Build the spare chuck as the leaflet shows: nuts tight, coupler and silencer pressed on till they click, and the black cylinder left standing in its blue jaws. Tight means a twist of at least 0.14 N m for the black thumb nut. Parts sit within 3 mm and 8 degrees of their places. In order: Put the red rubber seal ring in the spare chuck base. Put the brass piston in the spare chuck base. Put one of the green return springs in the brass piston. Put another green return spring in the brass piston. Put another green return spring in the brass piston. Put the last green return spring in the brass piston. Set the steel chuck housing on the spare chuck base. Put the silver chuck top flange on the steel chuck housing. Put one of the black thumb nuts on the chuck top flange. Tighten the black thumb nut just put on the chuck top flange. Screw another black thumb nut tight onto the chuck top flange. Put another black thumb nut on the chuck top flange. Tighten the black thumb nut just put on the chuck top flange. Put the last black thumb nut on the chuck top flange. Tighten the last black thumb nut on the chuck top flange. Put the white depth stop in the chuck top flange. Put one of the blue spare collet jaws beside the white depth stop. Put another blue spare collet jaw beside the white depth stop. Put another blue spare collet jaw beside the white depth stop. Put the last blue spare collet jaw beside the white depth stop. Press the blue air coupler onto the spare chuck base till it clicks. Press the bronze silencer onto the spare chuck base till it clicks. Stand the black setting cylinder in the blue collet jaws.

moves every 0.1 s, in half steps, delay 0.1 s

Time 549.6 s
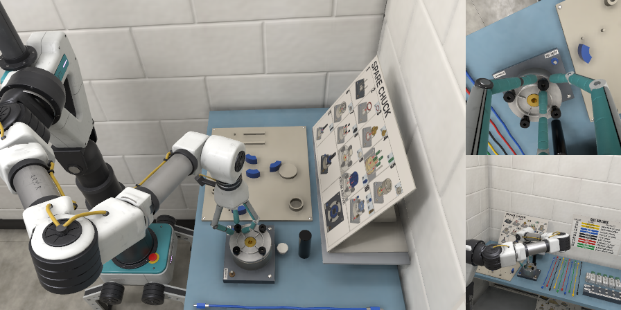C550 R477751396501600500575499566025t500481699i516509700m484509700e417653331

R499498503497356499500e500502500
R499498503497356499500
R497498504500358500500e496498497
R497498504500358500500
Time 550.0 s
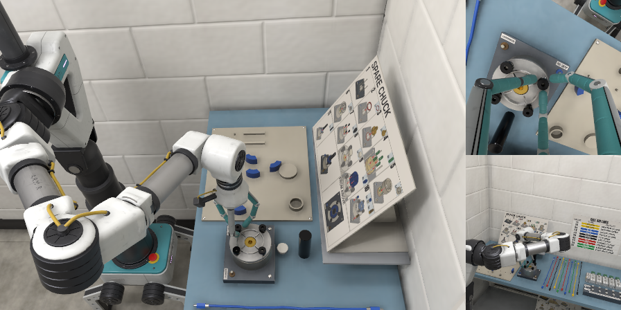C550 R477751396501600500501500600025t500481699i516509700m484509700e417653331

R498498501500358500500e497496499
R498498501497356499500
R498496501497356499500
R496498502497382499500
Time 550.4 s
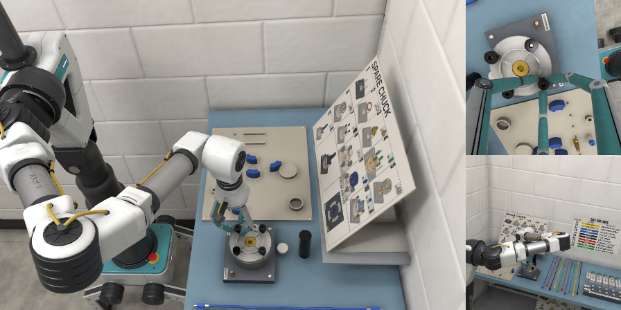C550 R477751396500600500427500568025t500481699i516509700m484509700e417652331

R498498501500426500500
R499498503
hold
hold
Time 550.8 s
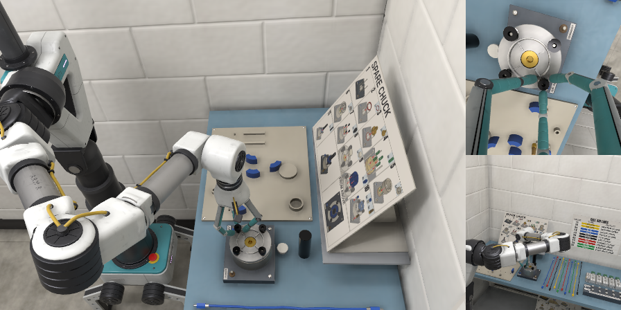C550 R477751396500600500405500532025t500481699i516509700m484509700e417653331

hold
R496498502t500502500i497499500m504498499
R496498502500502500500t500505500i495498500m506497499
R496498502500506500500i495498500e497494499
R496496502500516500500t500505500i499499500m500501500
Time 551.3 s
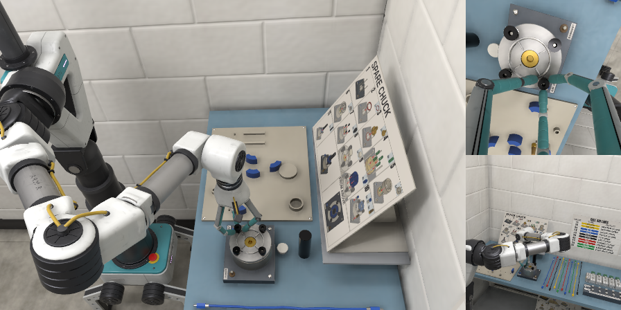C550 R477751396500600500405500532019t500484699i514508700m487507699e417653331

R496496502500538500500t500503499i494497498m505497498
R496498502500562500500t500509496i487492494m512493495
R496498502500588500500t500510496i485492494m514491495
R496498502500606500500m513492495e496502497
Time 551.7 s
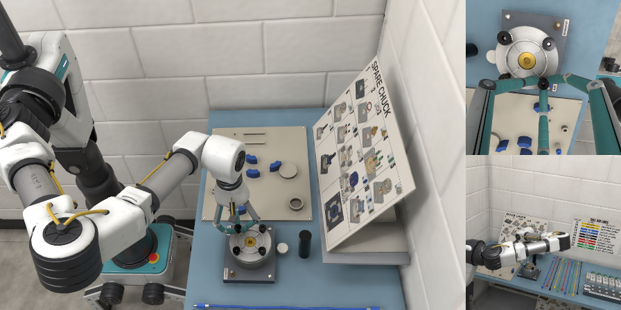C550 R477751396500600500413500549016t500485699i513507700m488507699e417652331

R496496502500616500500i487494495
R496496502500620500500
R496496502500622500500t500511496i485493494m514492494e495504496
R496496502500622500500t500512496i484492494m516490494
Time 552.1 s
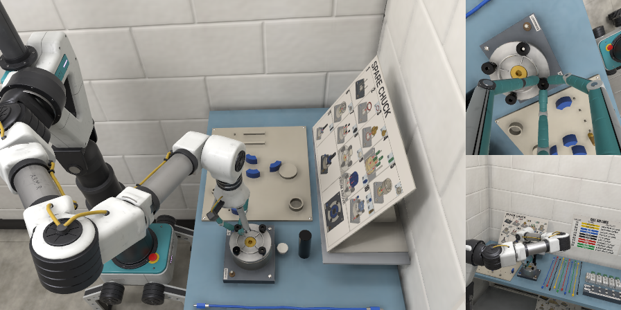C550 R477751396501600500459500591015t500485699i512507699m488506699e417653331

R496496502500622500500t500514495i482490493m518489492e496498497
R497496504500622500500m519489492
R497496504500622500500
R497496504502622499500e496502497
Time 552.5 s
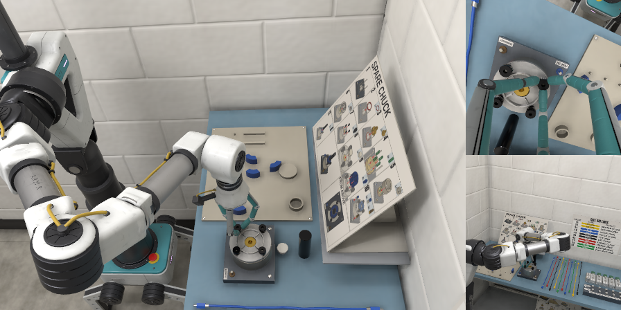C550 R477751396500600500528500596014t500486699i511507699m488506699e417653331

R497496504502622499500
R497496504502616499500
R497496504500582500500
R497496504500544500500
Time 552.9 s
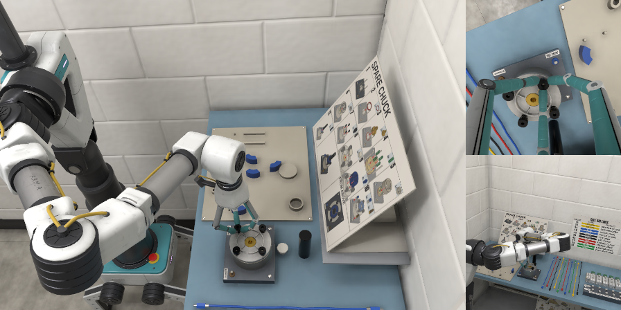C550 R477751396501600500584499555014t500486699i511507699m488506699e417653331

hold
R497496504500504500500
hold
hold
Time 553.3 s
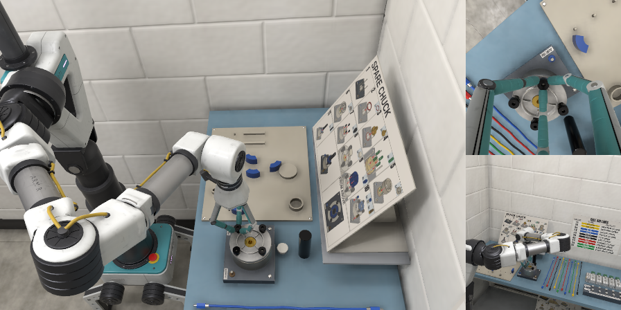C550 R477751396501600500593499537014t500486699i511508699m488506699e417654331

R496496505500494500500t500511496i486491494m516491493
R496496505500488500500t500504499i495496498m506497498
R496496505500484500500t500499500i501500500m499500500
R496494505500484500500t500499500i501501500m499501500
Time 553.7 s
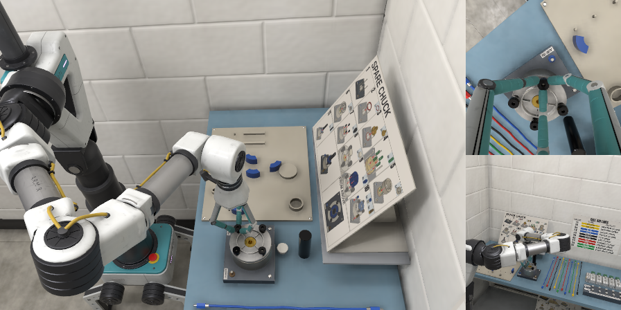C550 R477751396500600500592499539015t500486699i512508699m488506699e417654331

R497496504500488500500t500498500i502501500m499501500
hold
hold
Ri501500500
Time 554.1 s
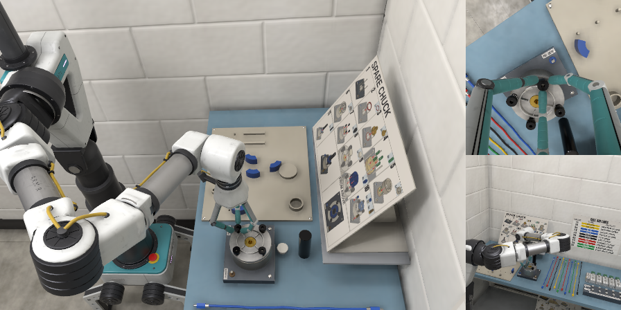C550 R477751396500600500589499546020t500484699i513509699m485507700e417654331

Rt500501500m501501499
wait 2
Rt500500501i499499500m501500500
Rt500503501i496497500m503499501
R498496501t500504500
Rt500501500i496497500m500501500
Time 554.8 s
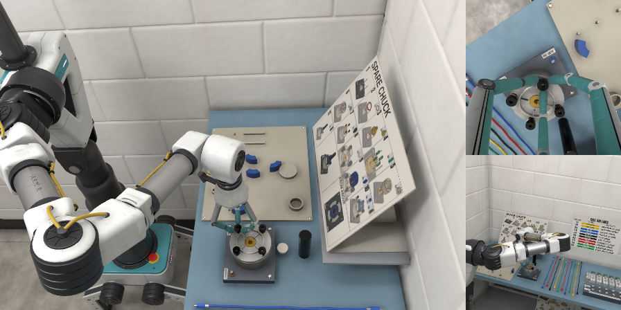C550 R477751396500600500589499546019t500484700i513508699m485508699e417654331

Rt500506498i494496497m507496497
Rt500515494i483490492m518489492
Rt500518493i479488490m521487491
R498498501500504500500
R499496503500516500500
R499496503500530500500t500515495e496498497
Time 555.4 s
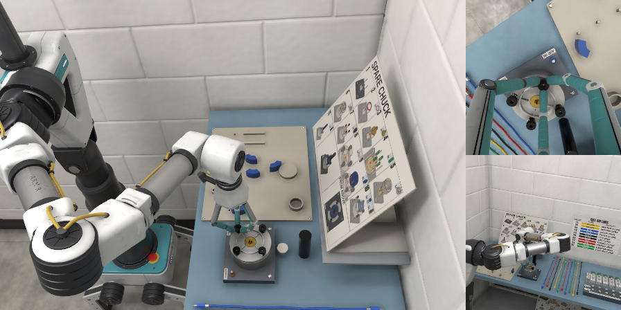C550 R477751396500600500589500545014t500487699i511506699m487507699e417654331

R499496503500538500500i479489491
R499496503499542498500
R499496503500544500500
R498496501500544500500
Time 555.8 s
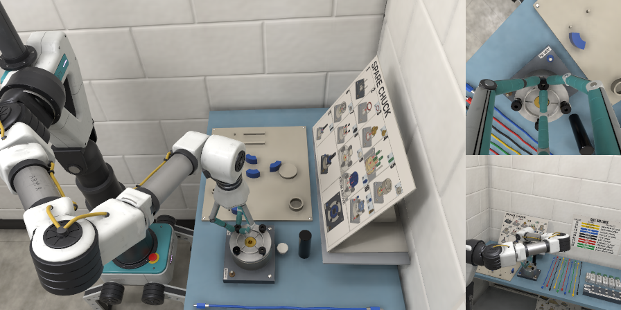C550 R477751396500600500597499525014t500487699i511506699m487507699e417653331

R498496501500544500500e497496499
R498496501500544500500
R497496504500544500500
R497496504500544500500t500518493i475489489m522486490
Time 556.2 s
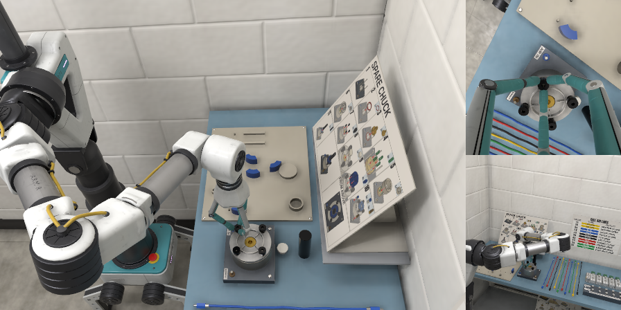C550 R477751396500600500600500500014t500487699i512506699m488508699e417653331

R498496501500536500500
R498496501500528500500
R498496501500520500500t500517494m522485490
R498496501499518498500
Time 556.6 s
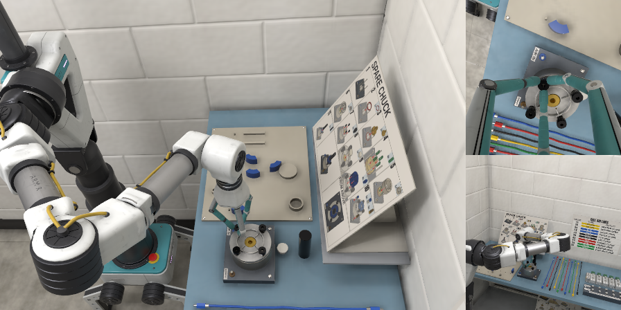C550 R477751396500600500598500479014t500487699i511506699m488508699e417653331

R498496501499516498500
R496496502500516500500t500519493i473488488m523485489
R498496501500516500500t500521492i470487486m526483488
R498496501500518500500t500522492i469486485m527482487
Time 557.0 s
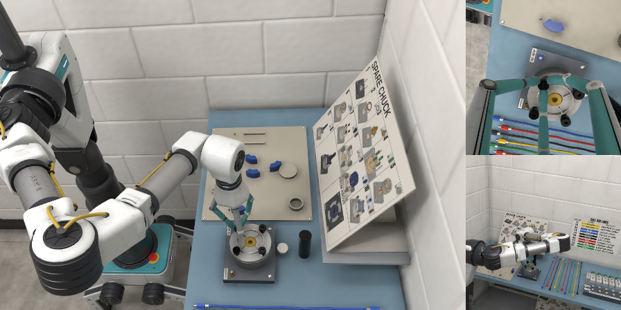C550 R477751396501600500596499471014t500487699i511506699m488508699e417654331

R498496501500518500500
R498496501500518500500
R498496501500514500500
R498496501500510500500
